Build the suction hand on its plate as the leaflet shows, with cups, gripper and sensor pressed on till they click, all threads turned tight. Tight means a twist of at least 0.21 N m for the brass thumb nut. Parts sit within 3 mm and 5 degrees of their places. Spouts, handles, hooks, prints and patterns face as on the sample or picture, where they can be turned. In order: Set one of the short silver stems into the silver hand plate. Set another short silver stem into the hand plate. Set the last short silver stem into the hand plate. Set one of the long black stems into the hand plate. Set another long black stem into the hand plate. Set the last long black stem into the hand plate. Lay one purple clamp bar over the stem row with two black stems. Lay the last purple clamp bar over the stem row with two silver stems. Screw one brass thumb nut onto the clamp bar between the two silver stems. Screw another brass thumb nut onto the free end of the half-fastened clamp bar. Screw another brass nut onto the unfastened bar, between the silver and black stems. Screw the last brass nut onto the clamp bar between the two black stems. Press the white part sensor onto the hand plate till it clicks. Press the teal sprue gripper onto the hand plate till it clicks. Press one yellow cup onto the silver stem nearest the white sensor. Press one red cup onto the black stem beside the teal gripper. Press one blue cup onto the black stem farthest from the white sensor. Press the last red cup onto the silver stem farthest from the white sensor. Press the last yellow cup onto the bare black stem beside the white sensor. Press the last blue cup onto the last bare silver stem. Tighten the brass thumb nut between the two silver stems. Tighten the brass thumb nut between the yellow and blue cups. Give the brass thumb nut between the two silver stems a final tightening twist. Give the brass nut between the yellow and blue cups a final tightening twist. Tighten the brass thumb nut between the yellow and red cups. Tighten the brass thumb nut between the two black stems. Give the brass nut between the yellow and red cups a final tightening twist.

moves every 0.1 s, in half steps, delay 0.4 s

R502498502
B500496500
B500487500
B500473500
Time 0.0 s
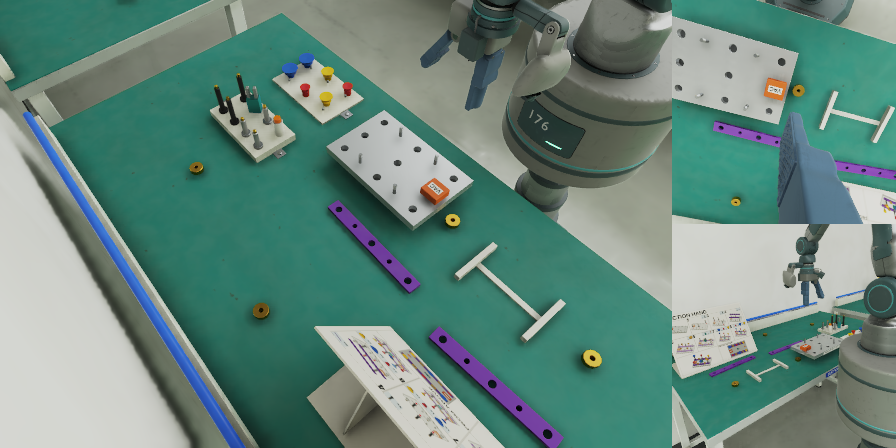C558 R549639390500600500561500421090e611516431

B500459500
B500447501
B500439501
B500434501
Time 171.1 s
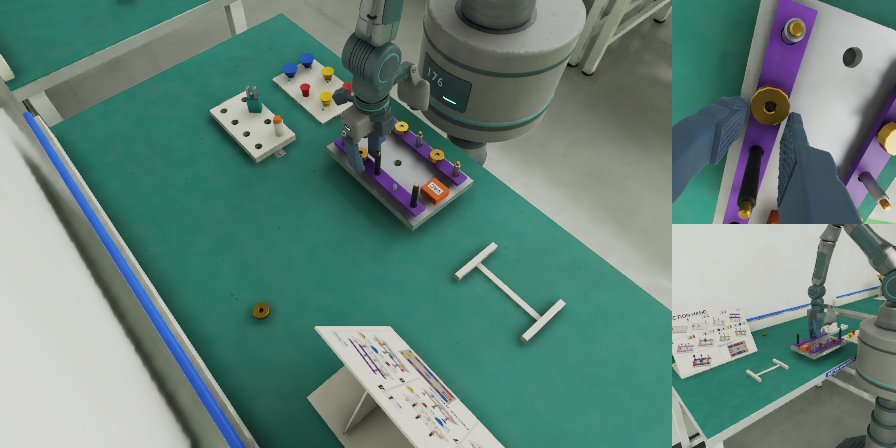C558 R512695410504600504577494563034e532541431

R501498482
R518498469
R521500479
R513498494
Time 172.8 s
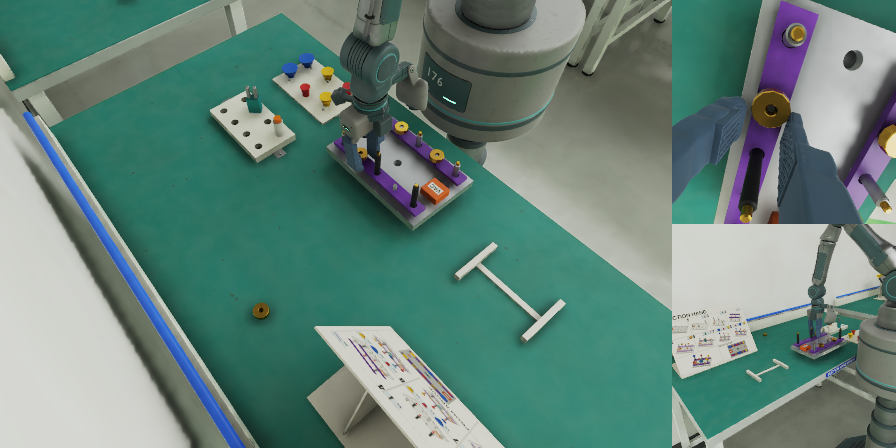C558 R511695410504600504577494563034e532541431

R513498468
R540498444
R545498459
R530498496
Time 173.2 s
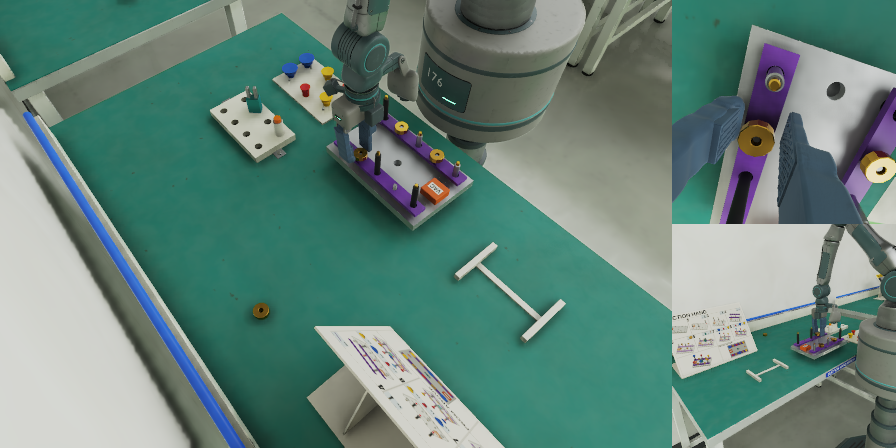C558 R506695418505600503577495564034e527541436

R495498537
R467498553
R461498540
R477498511
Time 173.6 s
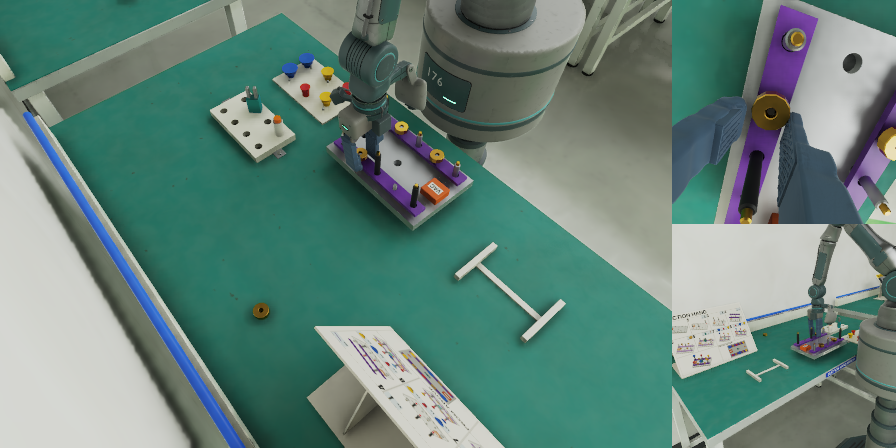C558 R511695410504600504577494563034e531541431

R507498477
R528498459
R535498475
R524498500
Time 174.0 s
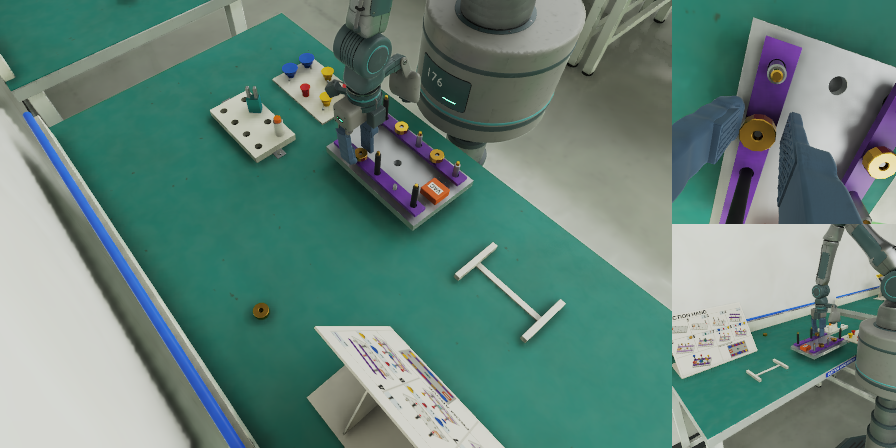C558 R507695417504600503577495564035e528541435

R499498533
R474498544
R468498533
R481498507
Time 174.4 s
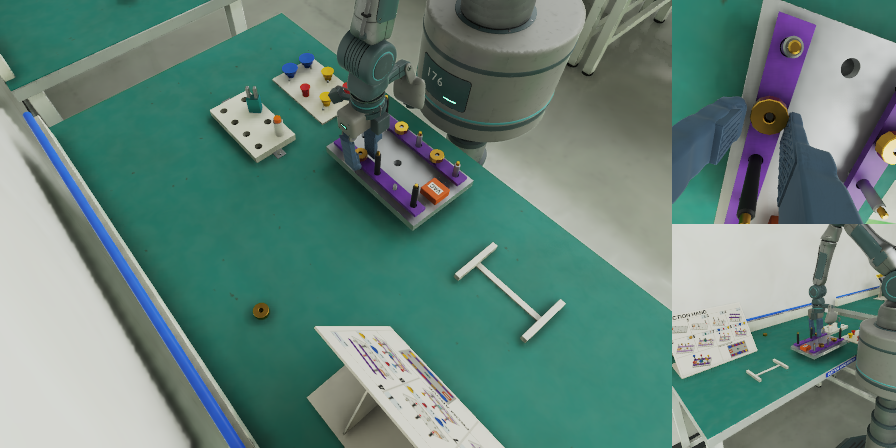C558 R510695412504600504577494563034e531541432

R507498477
R529498461
R535498475
R524498498
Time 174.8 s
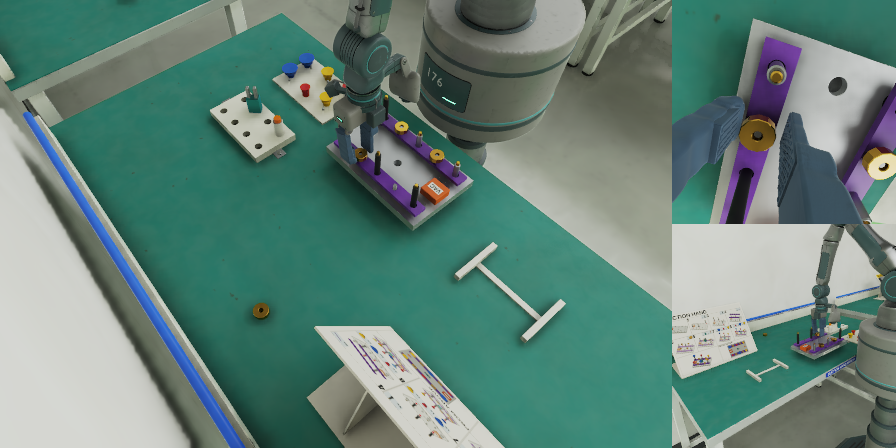C558 R507695417504600503577495564035e528541435

R505498521
R490498528
R485498518
R489498506
